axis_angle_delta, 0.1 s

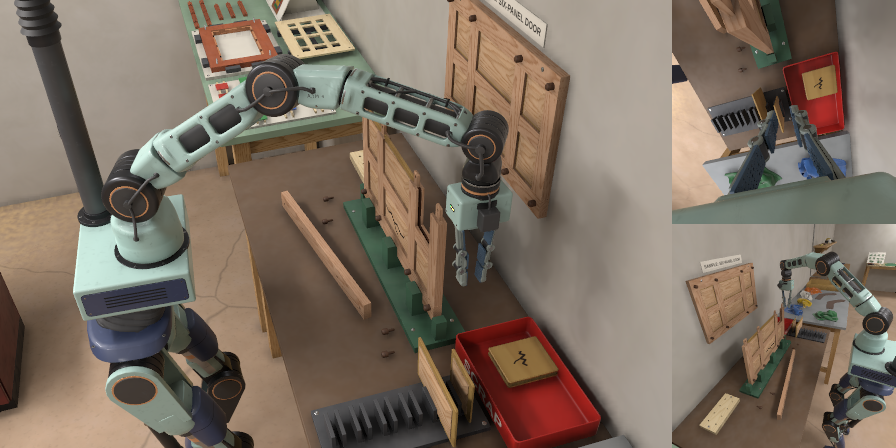R 607 -270 1066, -1 -2 -100, 100 6 -2, 24. Base. Camera 199 -1180 1953, 14 77 -62, 98 -21 -5

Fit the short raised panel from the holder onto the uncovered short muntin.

position: -1.5 -3.4 -3.8; rotation: -0.82 -0.55 -0.17 0.4
base: 0.0 0.0 0.0
